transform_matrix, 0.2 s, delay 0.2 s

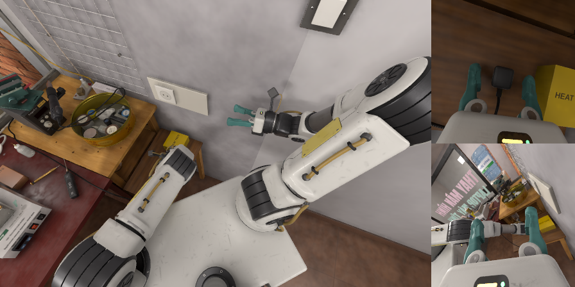R 323 -229 483, 65 75 -7, 68 -62 -39, 72. L 487 50 42, 39 40 -83, 71 -70 0, 72. Camera 2 -28 984, 44 -19 -88, -40 -92 0
right matrix: 0.340 0.676 0.653 0.323 -0.210 -0.623 0.754 -0.229 0.917 -0.393 -0.070 0.483; gripper: 0.072
left matrix: 0.584 0.711 0.391 0.487 0.591 -0.703 0.395 0.050 0.556 0.000 -0.831 0.042; gripper: 0.072

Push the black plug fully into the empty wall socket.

right matrix: 0.340 0.676 0.654 0.323 -0.209 -0.623 0.753 -0.229 0.917 -0.393 -0.070 0.482
left matrix: 0.580 0.711 0.397 0.487 0.592 -0.703 0.394 0.051 0.559 0.006 -0.829 0.041; gripper: 0.014
